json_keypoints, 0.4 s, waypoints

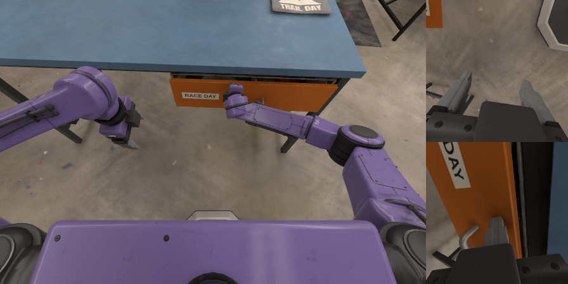R 672 -88 739, 86 -4 -52, 51 -2 86, 0. L 384 224 881, 20 -1 -98, -98 5 -20, 80. Base. Head 0 63. Camera 112 0 1346, 45 0 -89, 0 -100 0
{"right": {"points": [569.1, -82.6, 800.5, 666.7, -87.4, 730.1, 677.0, -87.9, 747.2]}, "left": {"points": [360.3, 225.5, 999.0, 335.2, 226.4, 871.5, 433.1, 221.2, 891.4]}, "base": [0.0, 0.0, 0.000], "head": [0.000, 1.100]}

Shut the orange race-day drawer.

{"right": {"points": [588.5, -83.2, 798.6, 687.0, -88.7, 729.6, 697.2, -89.2, 747.1]}, "left": {"points": [360.9, 225.5, 998.7, 335.8, 226.4, 871.2, 433.7, 221.2, 891.0]}, "base": [-0.1, 0.0, -0.001]}
